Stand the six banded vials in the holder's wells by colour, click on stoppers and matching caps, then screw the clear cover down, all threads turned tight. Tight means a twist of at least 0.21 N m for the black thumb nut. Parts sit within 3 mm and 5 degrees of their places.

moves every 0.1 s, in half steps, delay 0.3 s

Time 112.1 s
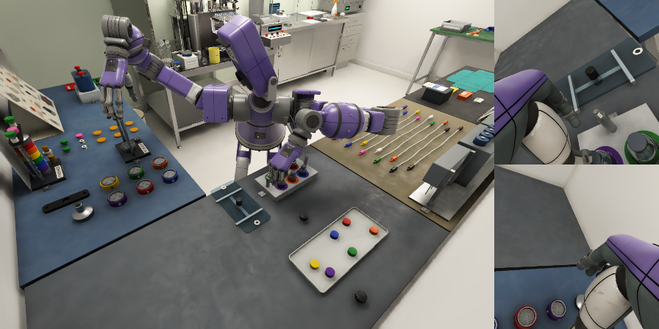C540 R407591424500600500494500400096t515488623i521606624m504606625r487607622e401589506 L528648405501600500571499571018t514476624i515430626m506456574r490460566e619609438

Lt502499501
L503524497t502502502i500497500
L512506487500500500500t502507502i499493500
L525488472501500498500t502508501i500494500
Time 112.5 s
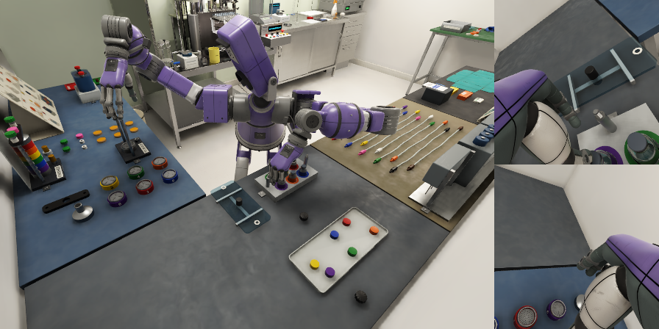C540 R407591424500600500494500400096t515488623i521606624m504606625r487607622e401589506 L528648405501600501571498571018t514476624i515430626m506456574r490460566e618609438

L546486447t499509500
L565492428t499503499
L576502417t499499499
L580506412497500501500t499498499e518516516
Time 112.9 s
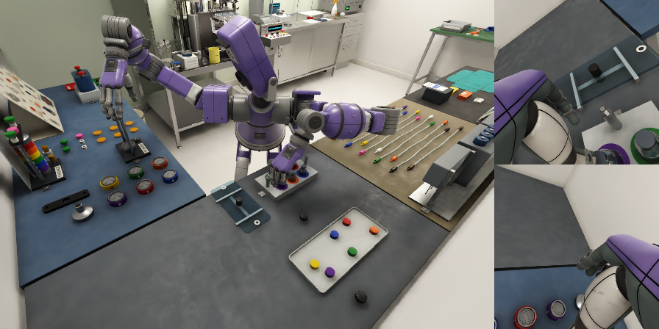C540 R407592424500600500494500400096t515488623i521606624m504606625r487607622e401589506 L531647402502600503571497571026t517481626i515425626m506456574r490460566e619609438

L578506411
L581504410
L580508412
L580508412
